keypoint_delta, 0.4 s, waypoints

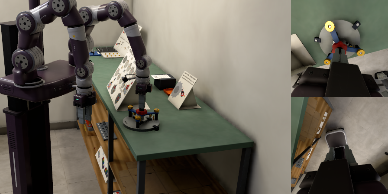R -237 638 1455, 0 100 1, -49 1 -87, 34. L 9 656 1693, 0 100 0, -22 0 -97, 6. Base. Camera 756, 1 34 94, 100 -4 0

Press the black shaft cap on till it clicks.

R500499500 L553446530498500446503500554 B500500500
